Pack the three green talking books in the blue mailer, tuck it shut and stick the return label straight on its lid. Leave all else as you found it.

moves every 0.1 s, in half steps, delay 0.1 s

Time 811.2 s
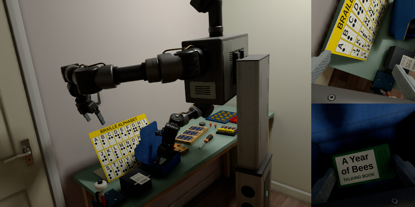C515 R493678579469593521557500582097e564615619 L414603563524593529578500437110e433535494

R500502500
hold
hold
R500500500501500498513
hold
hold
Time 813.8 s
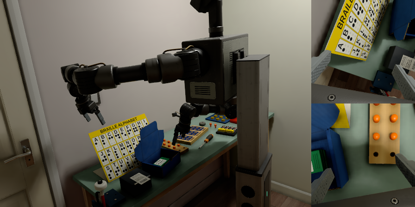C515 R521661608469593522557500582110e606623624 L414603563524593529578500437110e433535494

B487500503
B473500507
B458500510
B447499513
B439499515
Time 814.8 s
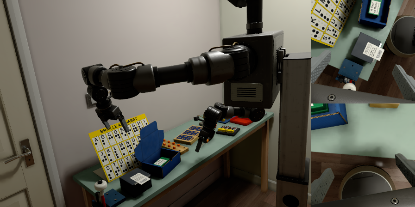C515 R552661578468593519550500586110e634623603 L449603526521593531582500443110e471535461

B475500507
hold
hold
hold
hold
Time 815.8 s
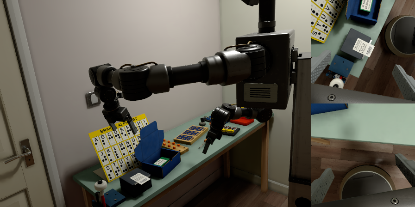C515 R559661573467593519549500587110e642623597 L456602519521593531583500444110e481535452

hold
hold
hold
Re497494521
Re494488540
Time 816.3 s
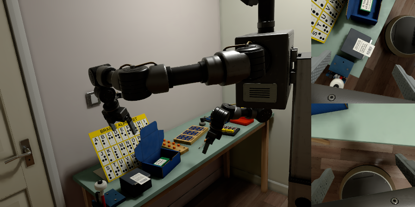C515 R559661573468593519549500587110e642623597 L456603519521593531583500444110e481535452

Re489484552
Re486484549
Re481484545
Re478484542
Re474482538
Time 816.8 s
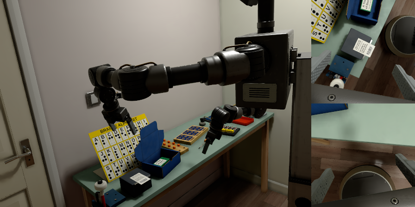C515 R558661573468593519549499587110e638619609 L456603519521593531583500444110e481535452

Re471482536
Re466482532
Re462482530
Re459482525
Re456482522
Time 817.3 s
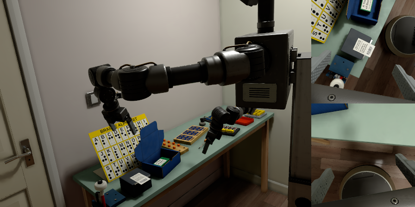C515 R558661573468593519549500587110e632616616 L456603519521593531583500444110e481535452

Re453482520
Re448480516
Re445480513
Re444478509
Re441478506
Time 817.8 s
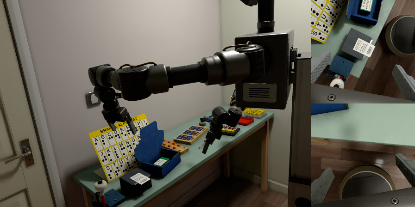C515 R558661573467593519549500587110e621611620 L456603519521593531583500444110e481535452

R507498504e455478511 L502504507
R523496513500496500500e493484523 L501516523e498498517
R547494529500492500500e532482545 L502532545e498496538
R573490547500486500500 L504550571e495496563
R594488557500482500500 L506564592e500504584
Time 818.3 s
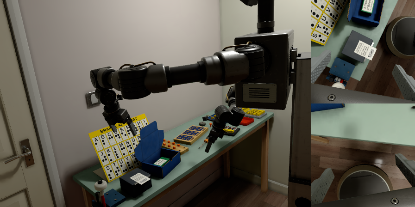C515 R564660576467593518546500589110e615606625 L456607524521593531583500444110e481535456

R604486564500480500500 L504572600e504510600
R605486562500480500500 L503572602
R604484561500480500500 L502572596
R593486549499482499500e555446552 L503564583
R570490536499486499500e475452534 L503542554
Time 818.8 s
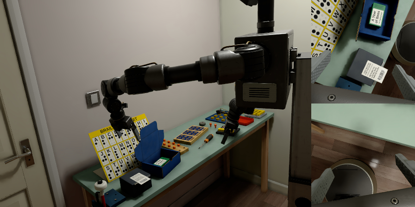C515 R590656592464593511530500596110e639591648 L457625549521593531583499444110e484541485

R547492529500490500500e428446532 L500522530
R534494528503492500500e460436539 L497514516
R532494524501494499500e516438542 L496514513
R537494528501490499500e558434544 L502510513
R543490536500484500500e575416548 L505504510
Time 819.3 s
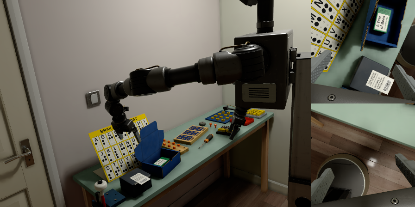C515 R600655598463593509522499597110e636577657 L456629554521593531583500444110e486544493

R538484542500478500500e575398548
R515480537499476499500e549396541
R483478531499474499500e508404534
R448478526499470499500e453414525
R423478523499468499500e423426517
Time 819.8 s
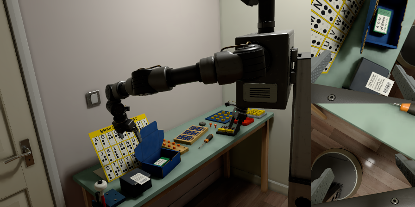C515 R601651607462592501503500600110e644556666 L457629555521593531583500444110e486544493

R399476523500466500500e407438508
R386474519501468499500e408452504
R382474515501468499500e420470496
R380474514501466499500e437486492
R383474513500466500500e450496490
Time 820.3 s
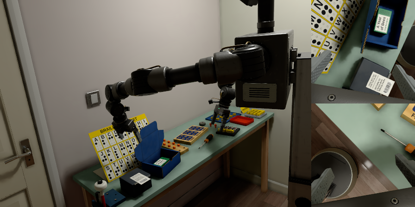C515 R578645611463593492479500598110e629546667 L457629555521593531583500444110e486544493

R383474514500466500500e443492489
R385474515500468500500
R382474515500466500500
R383476513500466500500
R382474512500466500500
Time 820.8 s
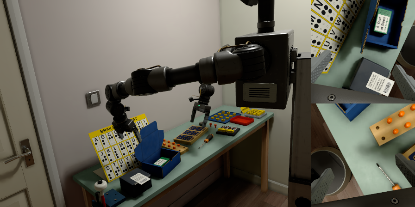C515 R550640615467593482452500588110e614543664 L457629555521593531583500444110e486544493

R383474513501468501500
R382474515501468501500e413476459
R383476516500468500500e410474451
R385474515500466500500
R385474515500466500500
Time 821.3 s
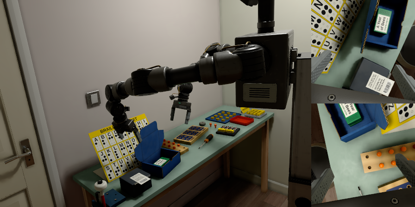C515 R522634618473593474430500572110e593537655 L457629555521593531583500444110e486544493

R394476513501470501500
R416482510501478501500
R445488507501486501500
R475494504
hold
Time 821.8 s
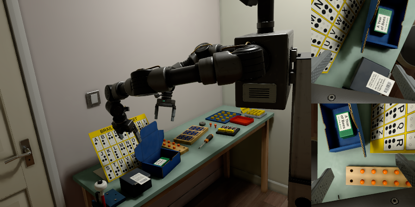C515 R502629620479593469417500556110e574535640 L457629555521593531583500444110e486544493

hold
R501500501500500500500
hold
hold
R497514495500500500460 L503514505500500500460
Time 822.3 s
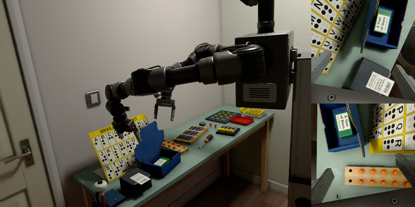C515 R502629621479593469417500556110e573535639 L457629555521593531583500444110e486544493

R494532489500500500460 L508532512500500500460
R490562481500502500460 L517560523500502500460
R483578477500502500460 L518578527499500499460
R484582475500502500460 L520582529499500499460e537550555
R486566480500502500460 L514566523500500500460e534544546
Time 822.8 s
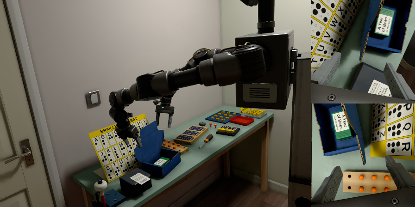C515 R499641617479593469418500557070e570543635 L460641559522593531583499444070e490551500

R492544485500502500460 L511544515501500501460
R495522490500500500460 L506524508501500501460
R498508496500500500466 L503508503499500501466
hold
hold
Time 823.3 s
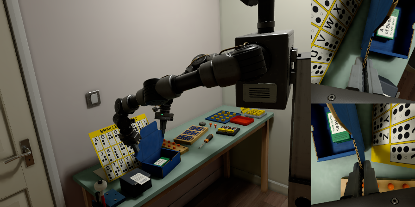C515 R498649614479593469418501557002e567551629 L462649562522593531583499444002e496558507

L500500500500500500500
hold
L500500500
R500500500
hold
R500500500500504500508 L501502499500496500508
R501500499501508499500 L504502498499490501500
R504500496504518498500 L507502495497482500500
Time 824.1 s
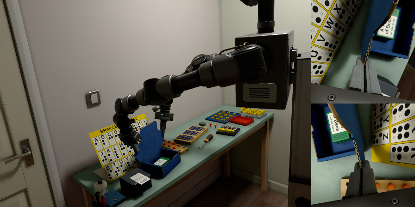C515 R498649614479593469418501558002e567551629 L462649562521593531583499444002e496557507

R507500493505528497500 L511502494496472502500
R508500491505536494500 L511502494495464503500
R509500490505540494500 L514502494493460502500
R508500488505540494500 L512502495493458502500
R508500488505540494500 L514502496493458502500
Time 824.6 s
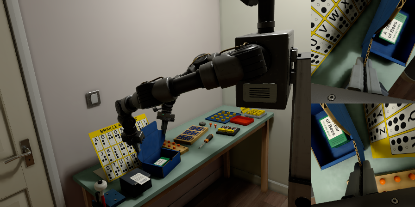C515 R499649613475594477434500575002e570550633 L464649560512594532594500465003e490558494

R508500488504540493500 L515502498493458502500
R508500485504540493500 L515502498492460500500
R508502485503540494500 L517502499492460500500
R506502484503540494500 L517502499493460499500
R505502486503540494500 L517502502493460499500
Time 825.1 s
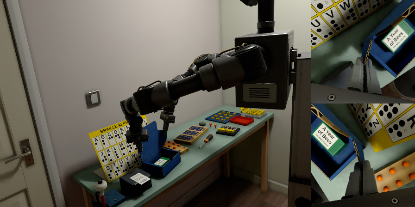C515 R501649610473596489465500593002e571552633 L467649560500596529600500501003e488561486

R505502486503540494500 L517502502493460499500
R503502484503540494500 L516502503494460500500
R503502484501540496500 L516502503497460500500
R501502484500540497500 L514502505499460499500
R501502484500540497500 L516504506499460499500
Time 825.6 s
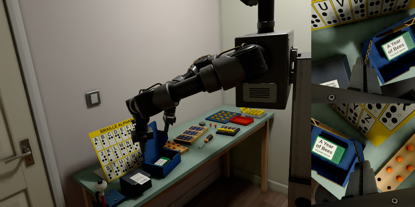C515 R502649607474596498494500600002e569553631 L470649560492596525595500530002e489563486

R498502485501540499500 L515504508499460499500
R498502485501540499500 L515504508499458499500
R498502485500540500500 L513504509499460499500
R496502486500540500500 L513504509499460499500
R495502485500540500500 L512504511499460499500
